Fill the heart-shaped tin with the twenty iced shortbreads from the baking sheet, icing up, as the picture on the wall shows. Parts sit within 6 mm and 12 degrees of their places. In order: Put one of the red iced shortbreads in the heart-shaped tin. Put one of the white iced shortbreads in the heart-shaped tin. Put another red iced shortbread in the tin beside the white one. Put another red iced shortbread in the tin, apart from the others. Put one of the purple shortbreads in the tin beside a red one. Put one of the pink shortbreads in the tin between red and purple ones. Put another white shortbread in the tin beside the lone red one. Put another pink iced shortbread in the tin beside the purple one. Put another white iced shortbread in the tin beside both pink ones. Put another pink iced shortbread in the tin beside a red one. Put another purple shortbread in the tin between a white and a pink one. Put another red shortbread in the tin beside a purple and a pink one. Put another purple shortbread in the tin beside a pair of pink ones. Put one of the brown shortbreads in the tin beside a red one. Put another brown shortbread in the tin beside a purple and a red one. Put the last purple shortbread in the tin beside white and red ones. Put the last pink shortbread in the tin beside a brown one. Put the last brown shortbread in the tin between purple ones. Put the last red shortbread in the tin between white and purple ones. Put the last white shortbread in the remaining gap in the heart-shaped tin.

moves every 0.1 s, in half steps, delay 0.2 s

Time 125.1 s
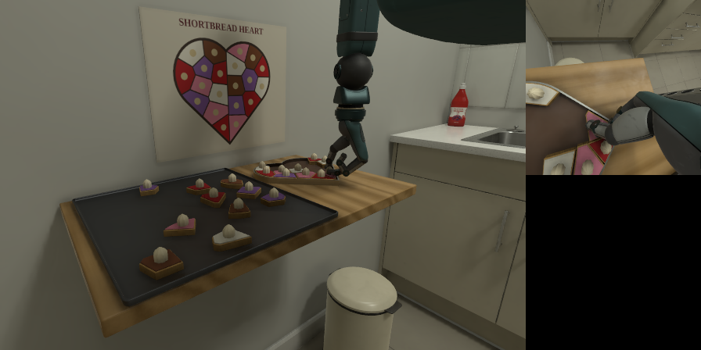C518 R542556421443580519576560475000t551534620i520543618m505540564e551410401

Ri500501500
hold
Rt501498500
hold
Rt501498500
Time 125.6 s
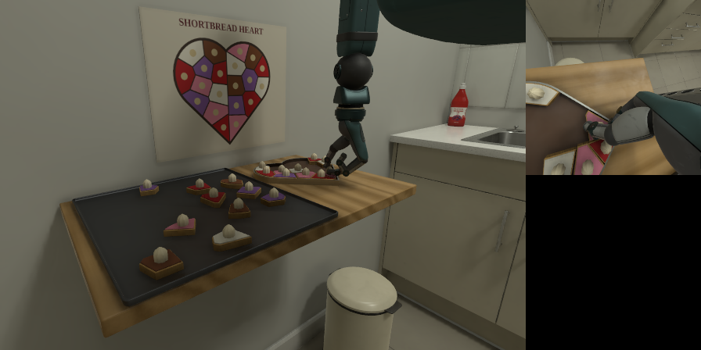C518 R542556421443580519576560475000t553529620i520544618m505540564e551410401

Rt504499498
R500498500t504499498
R499494498
R499488496
R500480497
R500470500
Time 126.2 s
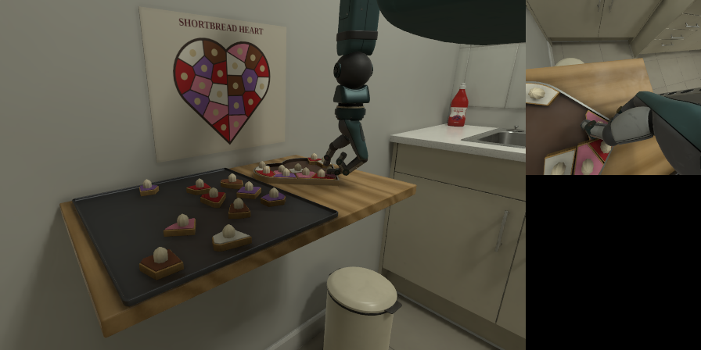C518 R542555420443580519576560475000t557528618i520544618m505540564e551409401

R497466500
R486472498500498500500
R472484494500494500500
R450490491500492500500
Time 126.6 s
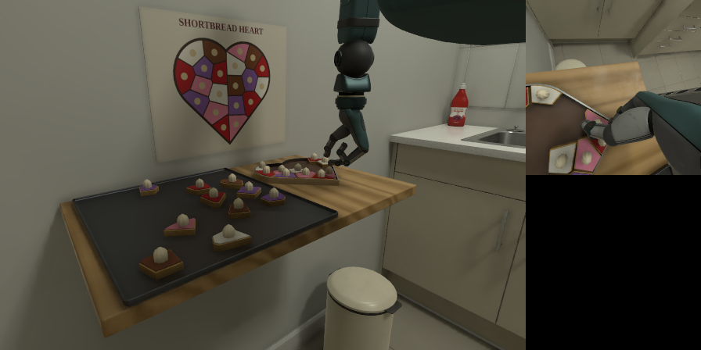C518 R542549420443580519576560475000t558527618i520544618m505540564e552404398

R429492487500488500500
R411496483500486500500
R401498481500484500500
R396500477500482500500
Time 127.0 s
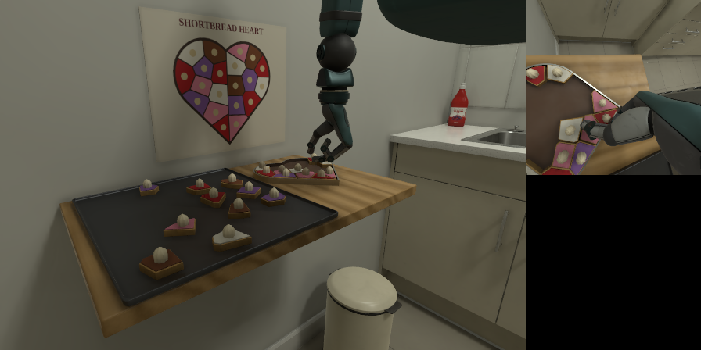C518 R529547418442580515577560480000t558527618i520544618m505540564e544402395

R396500477500482500500
R396500480500482500500
R396500480500482500500
R397500479501484502500
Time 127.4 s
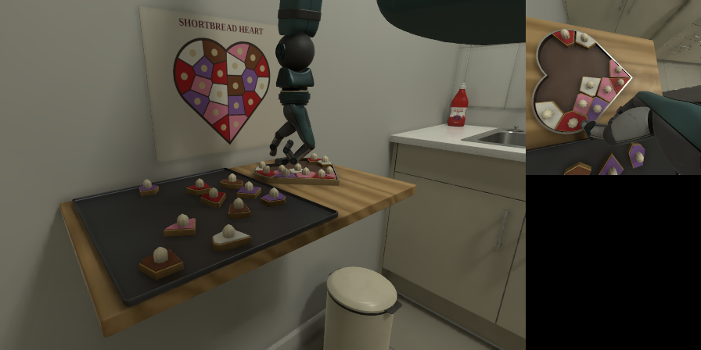C518 R507547413440580507579560490000t558527618i520544618m505540564e529403389

R396500480501484502500
R396500480500482500500
R396500480500482500500
R396498480500482500500
